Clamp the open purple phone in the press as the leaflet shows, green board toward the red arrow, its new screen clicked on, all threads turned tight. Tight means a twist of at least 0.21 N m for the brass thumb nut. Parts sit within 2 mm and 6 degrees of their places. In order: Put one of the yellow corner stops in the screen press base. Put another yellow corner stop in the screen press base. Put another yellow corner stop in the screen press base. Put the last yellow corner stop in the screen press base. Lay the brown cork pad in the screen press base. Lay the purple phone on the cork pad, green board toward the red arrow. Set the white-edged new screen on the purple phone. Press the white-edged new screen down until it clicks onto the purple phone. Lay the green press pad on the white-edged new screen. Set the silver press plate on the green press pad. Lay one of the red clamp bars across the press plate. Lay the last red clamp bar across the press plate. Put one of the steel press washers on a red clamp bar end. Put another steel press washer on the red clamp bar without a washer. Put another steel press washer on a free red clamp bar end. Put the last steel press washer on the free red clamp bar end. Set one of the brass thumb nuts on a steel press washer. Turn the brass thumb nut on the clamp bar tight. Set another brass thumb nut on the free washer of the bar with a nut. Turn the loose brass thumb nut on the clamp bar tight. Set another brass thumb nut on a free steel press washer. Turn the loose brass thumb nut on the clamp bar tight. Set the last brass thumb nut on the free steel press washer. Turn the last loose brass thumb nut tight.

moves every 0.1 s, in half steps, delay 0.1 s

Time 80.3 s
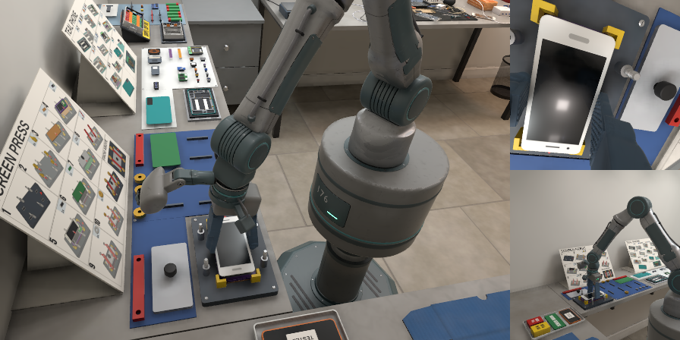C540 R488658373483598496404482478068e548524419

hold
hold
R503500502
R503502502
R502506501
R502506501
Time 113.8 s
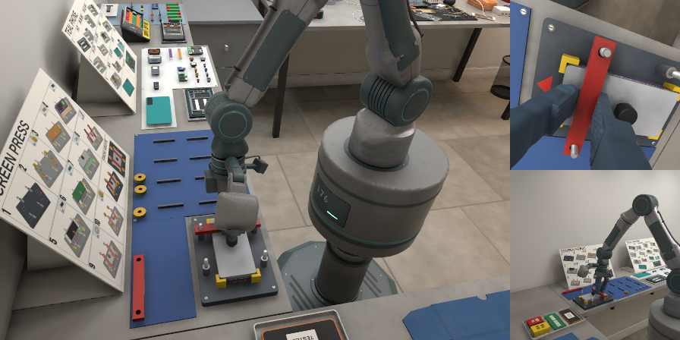C540 R495657383504598482522482404027e546522428

hold
hold
hold
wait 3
R502486501
R500472500500498500500
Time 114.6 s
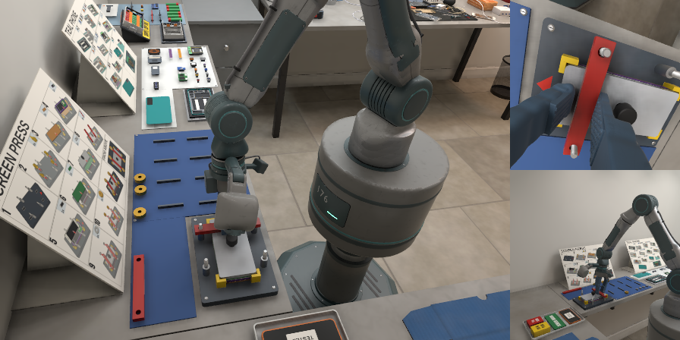C540 R495657383504598482522482404025e546522428

R492452491500488500500
R480442480500474500500
R458450457500448500500
R437466438500424500500
R419486421502404501500
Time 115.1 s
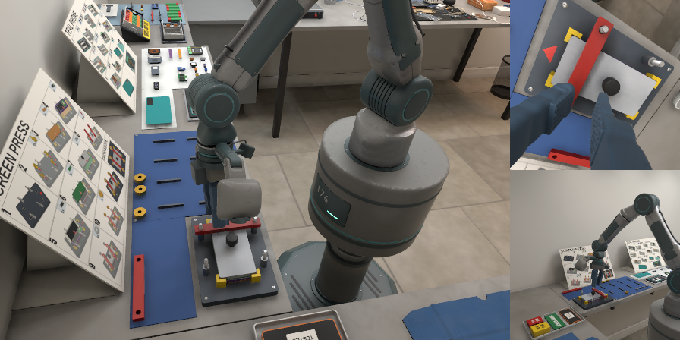C540 R489645377508598484546482413025e547521429

R412496415502394501500
R411500412502390501500
R412502415500392503500
R418514423499402504500
R429532434498416503500
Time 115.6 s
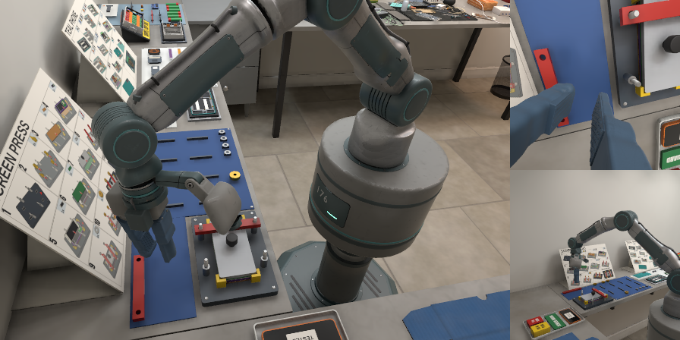C540 R467645355516599498598484485025e529542411

R453556456499442502500
R476574476499468502500
R491564493
R497542500
R500518503
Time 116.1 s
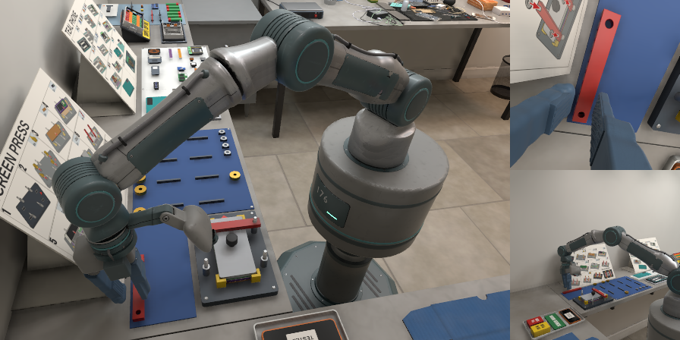C540 R458659346515599503596484522025e519563400

hold
hold
hold
R500496516
R499496530
R500494538
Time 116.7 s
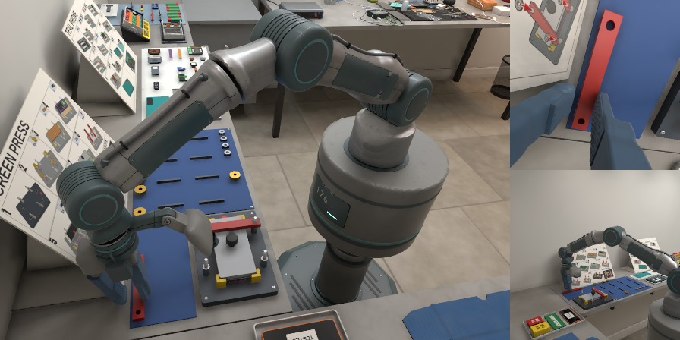C540 R458661348515599503597485521025e519563401

R502494537
R501496524
hold
hold
hold
R503502502
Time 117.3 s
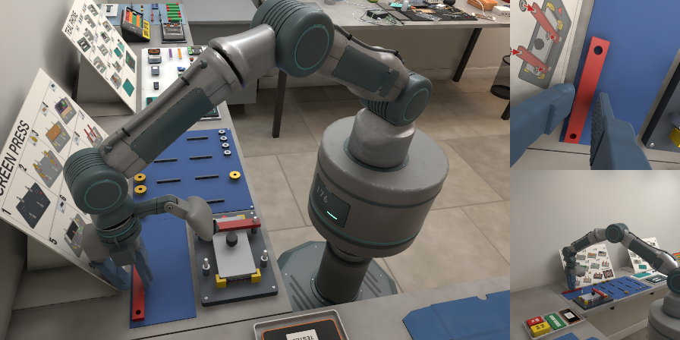C540 R458660354515599503597485521025e519559404

R503508502502498501500
R502516501
R502518501
R500514503
R500506503
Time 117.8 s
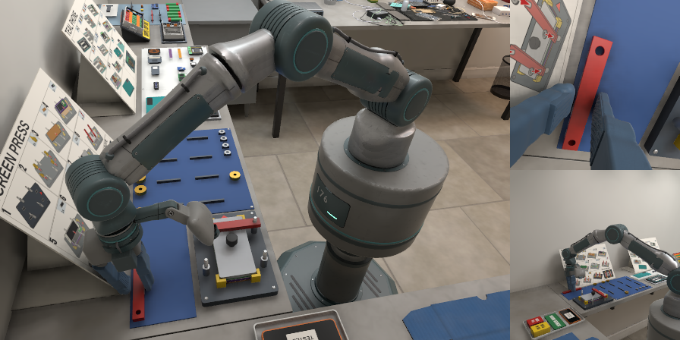C540 R458664354514599504596485522024e518560403

R499504502
hold
hold
R500504500498500499487
hold
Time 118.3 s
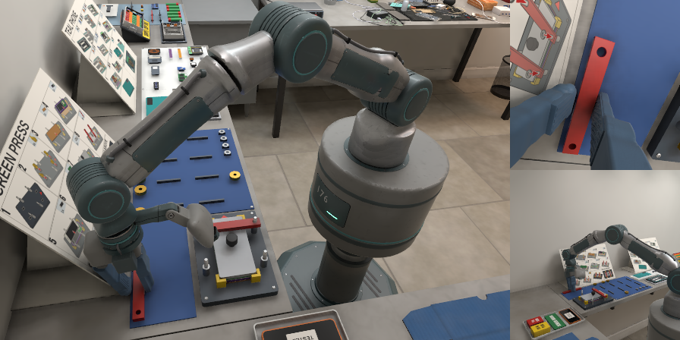C540 R458665354514599504597486522023e518561403

hold
hold
hold
hold
R505488504500498500500
R509470505500494500500
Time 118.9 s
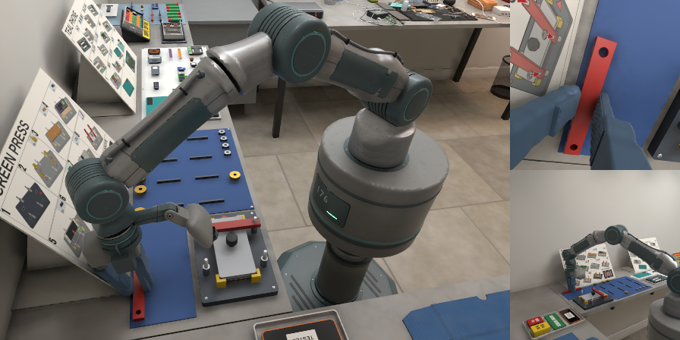C540 R457665354515599503596485522018e518561403

R518438506500482500500
R533418510500468500500
R553424516500446500500
R572444521501426498500
R589470526501408498500
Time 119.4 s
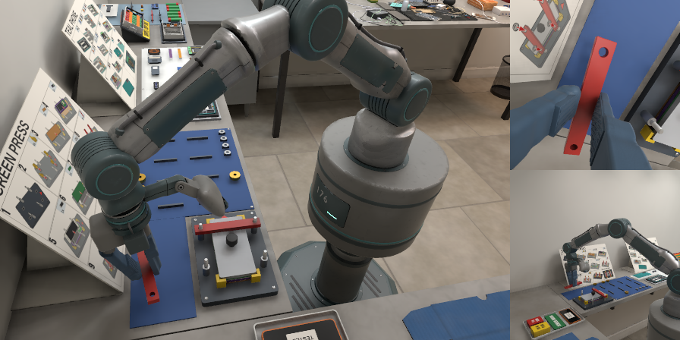C540 R464651356513599506589485544018e524550406

R596486530501398498500
R602496532501392498500
R601496531501394498500
R591500526503404500500
R577502522503418500500
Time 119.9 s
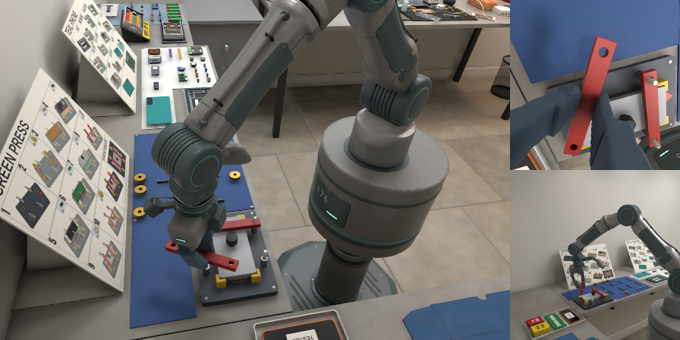C540 R487648363504599515522485596018e542532410

R552506515501444498500
R527506511498470499500
R511504506498488499500
hold
hold
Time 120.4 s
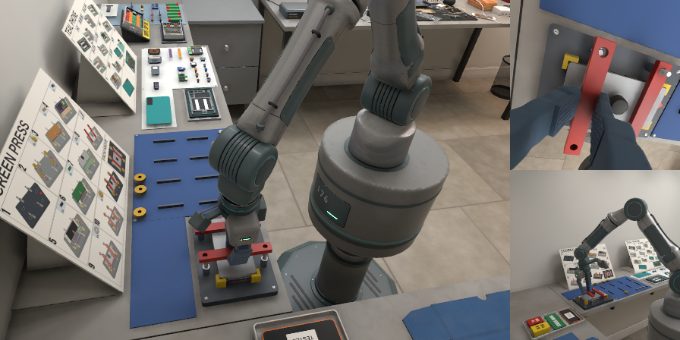C540 R499650366497599516478484596018e550526412

hold
R500500503500502500500
R502502504
R502504504499502502500
R502504504
R500504503
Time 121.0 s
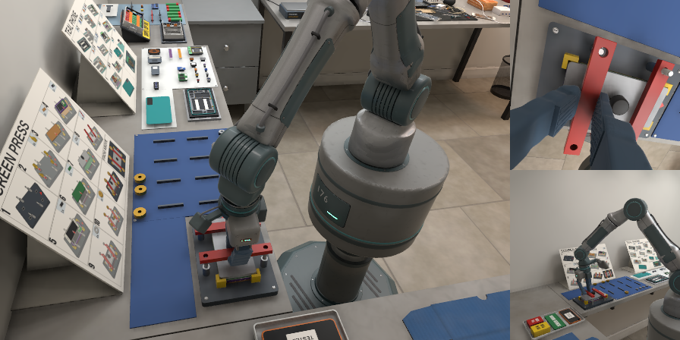C540 R499651367497599516478484596018e550527412

hold
R502500501
R502498501
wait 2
R500502503
R500506503
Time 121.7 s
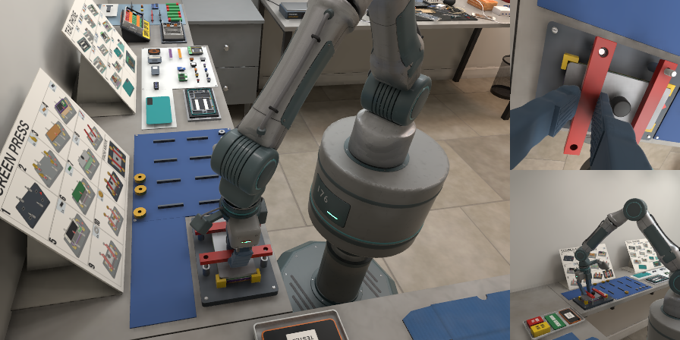C540 R499652367497599515479484596018e550527411

R500510503
R502512501
R502512501
R502510501
R500508503
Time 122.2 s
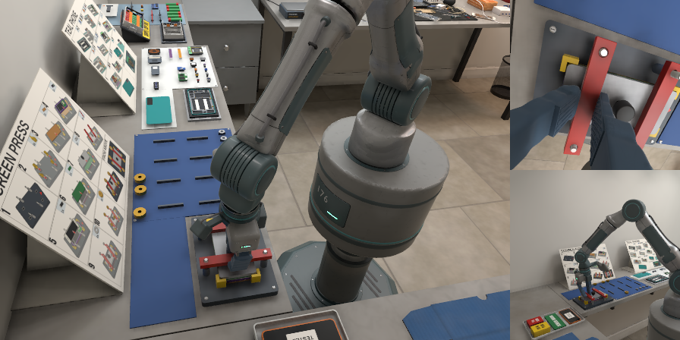C540 R499655367497599515479484596018e549528410

R500504503
R500502503
hold
hold
R500498503500500500510
R500498503500500500506
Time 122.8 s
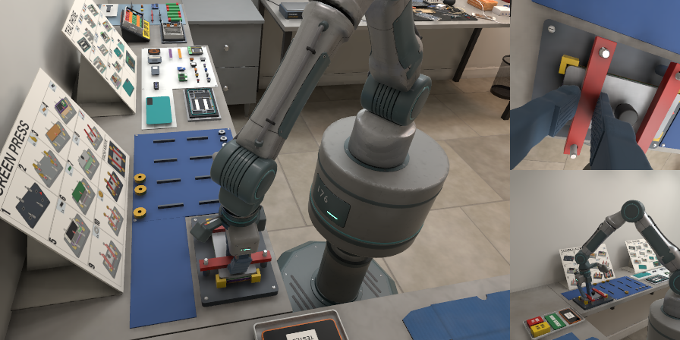C540 R499657367497599515479484596018e548529409

hold
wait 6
R500496503
hold
hold
hold
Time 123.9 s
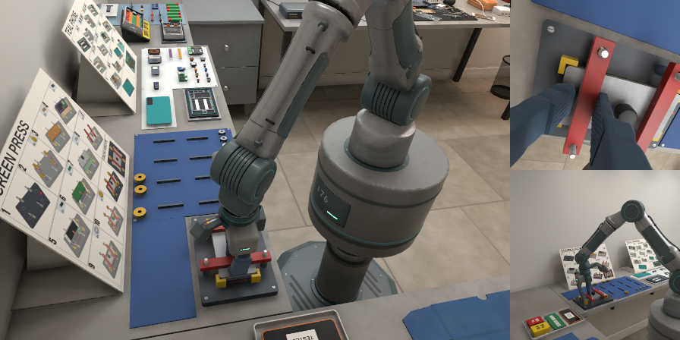C540 R499657367497599515479484596024e548529409

R500488503
R502474504
R500454513
R498442529500502500500
R497448562500506500500
R495464593500510500496
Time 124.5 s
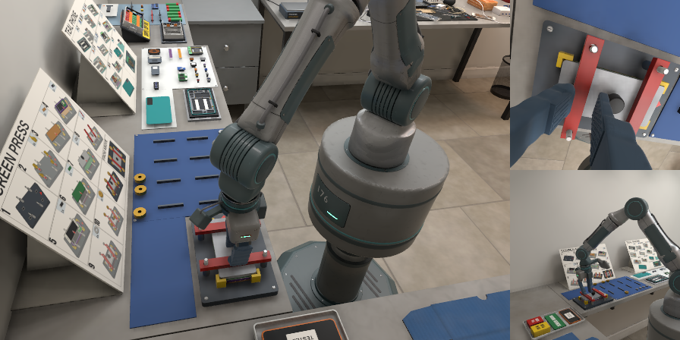C540 R499649369497599515479484597024e551525414

R493480619501512498500
R491492631503514500500
R492498636503516500500
R492498639502514501500
R492496639502514501500
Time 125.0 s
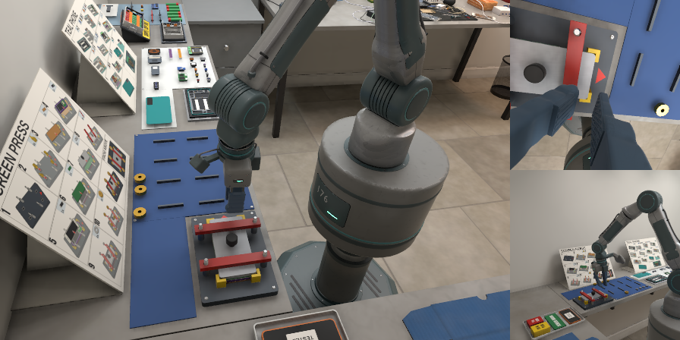C540 R496644398499599516490484598020e554517430

R494498637504514501500
R494498637504514501500
R492498636504514501500
R492498639503514500500
R493502635503514500500
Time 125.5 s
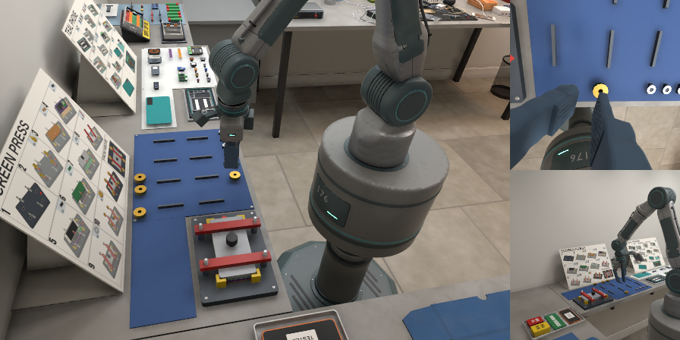C540 R493644433500599516502484599020e557513445

R492514621502514501500
R495532600504512501500
R498556564
R501570534
R500560513502500501500
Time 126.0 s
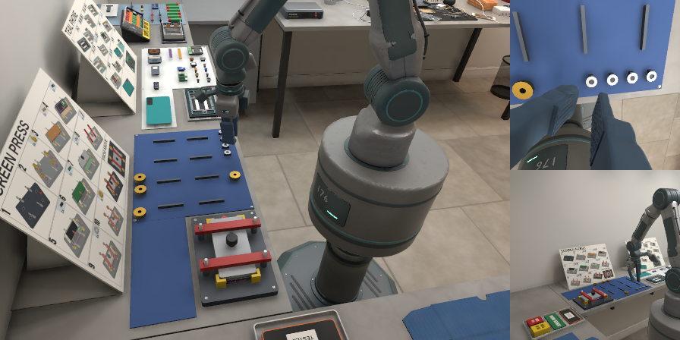C540 R491651461503599517512483598020e551515454

R502540504
R503516500
hold
R501498498
hold
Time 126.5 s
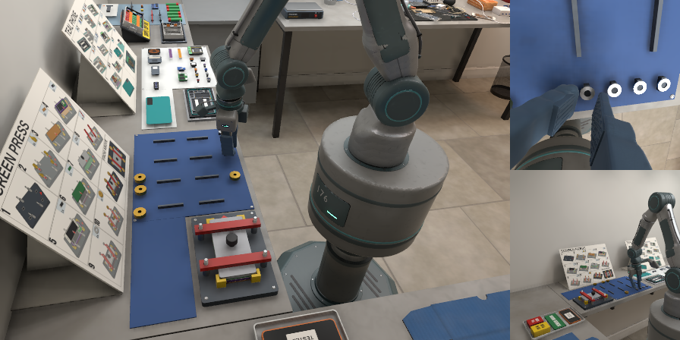C540 R491660463502598517512482598020e543518454

hold
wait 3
R502496497
hold
hold
R502498501
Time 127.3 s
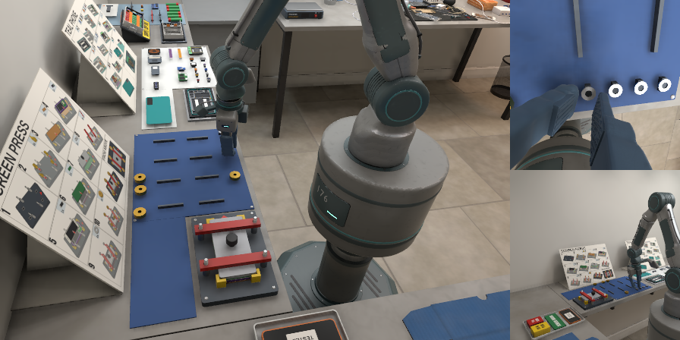C540 R491660462502598518512482598020e543518454

R500502503
R499508504500502500500
R500516503
R503520502
R503520502
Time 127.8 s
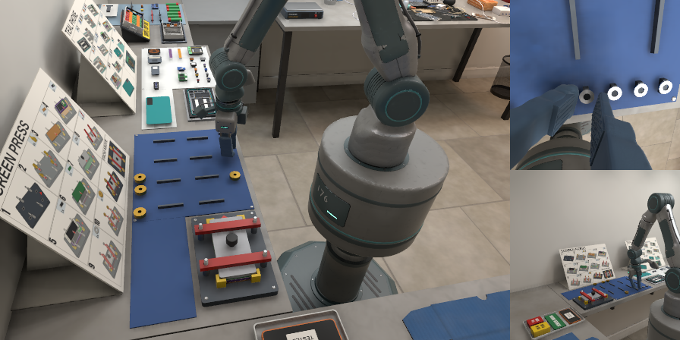C540 R490662463503598517513482598020e541520454

R503514500
R501506498
hold
hold
R501502498500500500493
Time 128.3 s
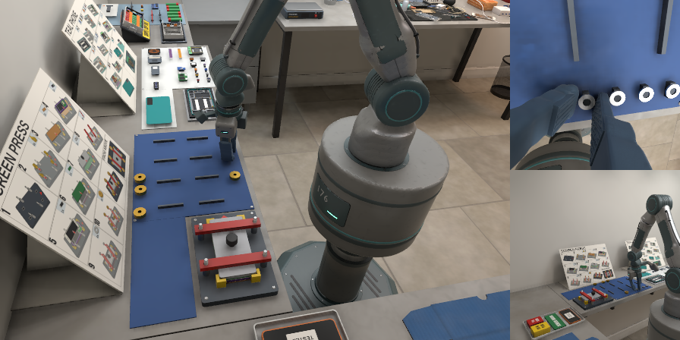C540 R491665463503598518513482598020e539521454

hold
hold
hold
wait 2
R503488500
R503472500
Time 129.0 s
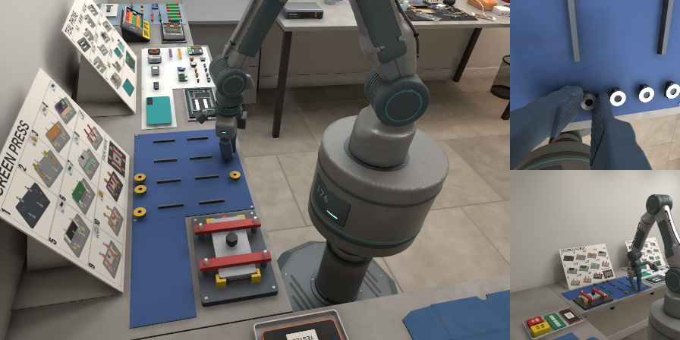C540 R490665463502598518513482597016e539521454

R502442497
R502422491500498500500
R498420470502496501500
R495436445502492501500
R493460415503490500500
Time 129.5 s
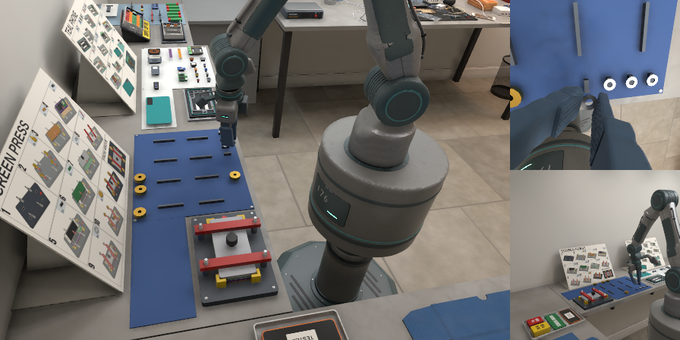C540 R490652461502598518512482598016e550515454

R495482397503486500500
R502496384504484501500
R510498381503484502500
R520500381502484501500
R526500383502484501500
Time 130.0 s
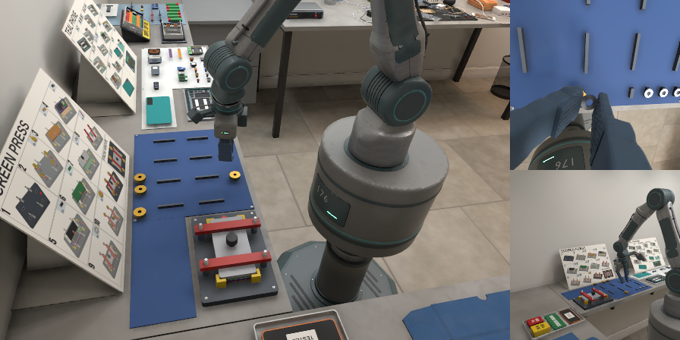C540 R490646435498598522500478598016e553515443

R536500386502484501500
R547498389502484501500
R554500392502484501500
R558504401502486501500
R553512417500488500500
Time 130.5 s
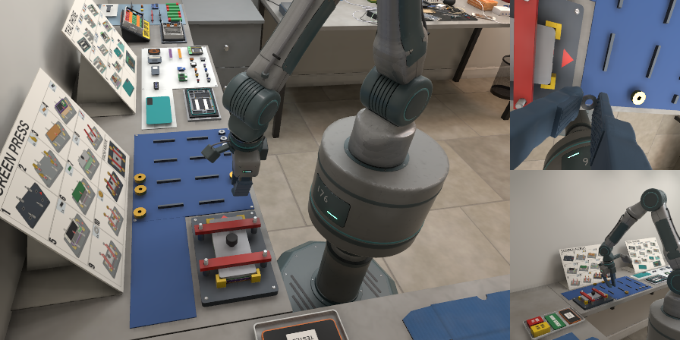C540 R500646406493597525487475596016e557516431

R541520438500490500500
R526522464
R512520484
R504510498
hold
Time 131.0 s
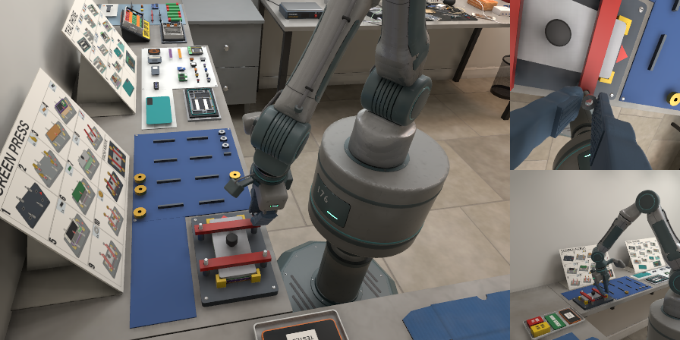C540 R509651392491596526481473594016e558518422

hold
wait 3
R500498503
hold
R502498504
hold
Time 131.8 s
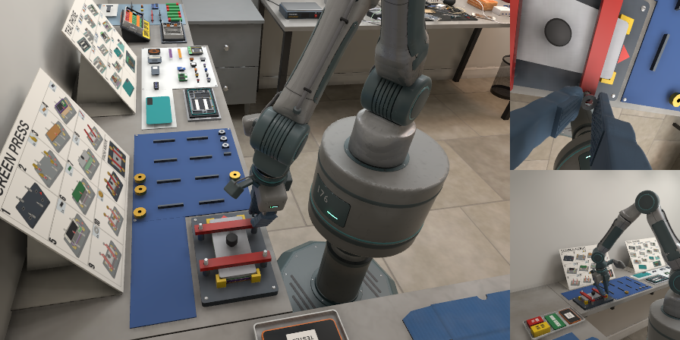C540 R509651392491596525481474595016e558518422

R500498503
hold
R499500502502500501500
R500500503506500502500
R500500503509500502500
R500500503509500502500
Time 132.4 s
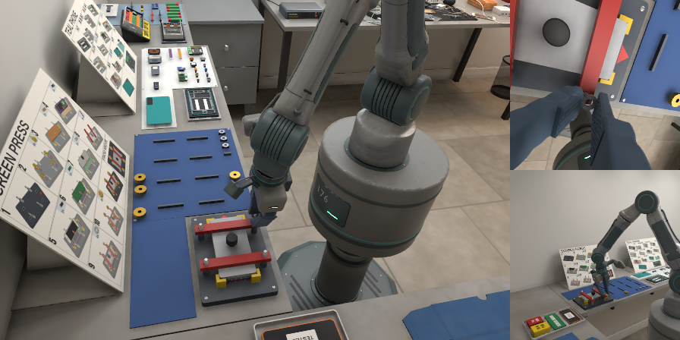C540 R509652392491596527481472594016e558519421

R500500503509500502500
R500500503510500503500
R500504503
R500508503503500500500
R502508504
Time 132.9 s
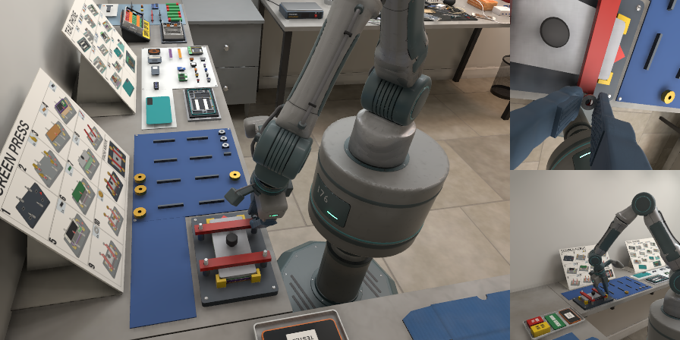C540 R509653392489593534482464592016e557521418

R502510504
hold
hold
hold
R500498503500500500505
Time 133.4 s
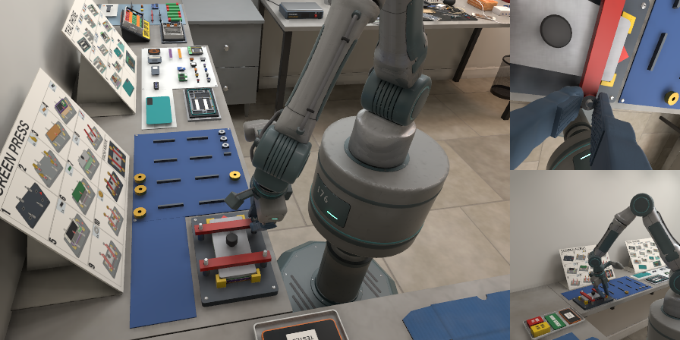C540 R509654392489593534481464591015e556522417

hold
R499498504
hold
hold
hold
R502482501
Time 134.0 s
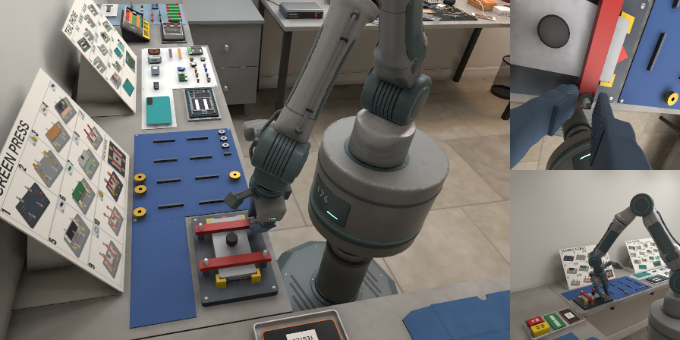C540 R509654393489593534481464591021e556522417

R499466504500502500500
R498452519500514500500
R495448539498532499500
R488456567496558499500
R484472589494578501500
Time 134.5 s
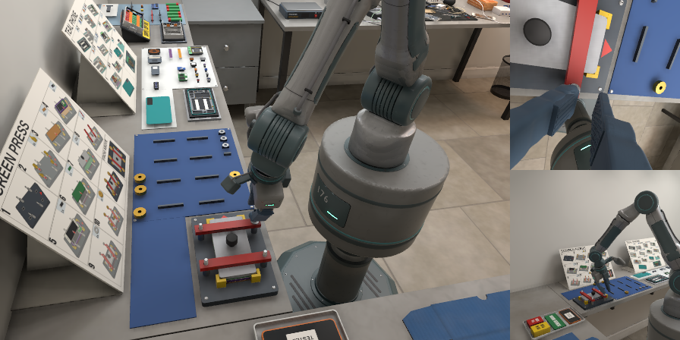C540 R508646396493593535491464593021e558518422

R481488605494592501500
R479496611494598501500
R479498614494602501500
R479498611496602502500
R479498611496600505500
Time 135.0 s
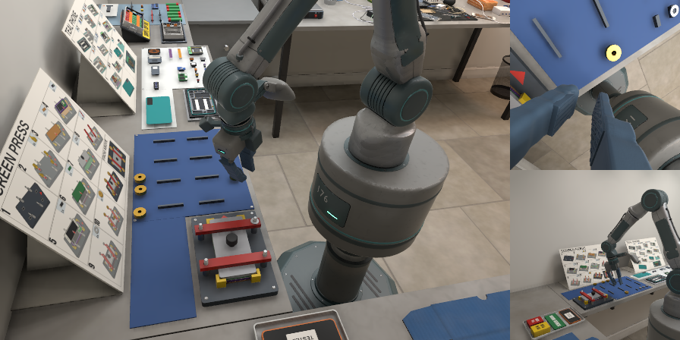C540 R502643422518595524562470573021e553516437

R477500610498600506500
R475498610499600507500
R473498609501600506500
R473498609502600507500
R472500610502600507500
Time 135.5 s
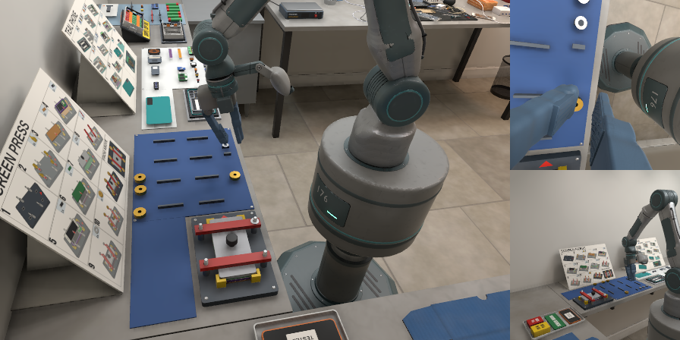C540 R495643450525597500597475496021e549516454

R472500610504598508500
R472502607505596507500
R477520591505582507500
R482542572505566504500
R490564545505540504500
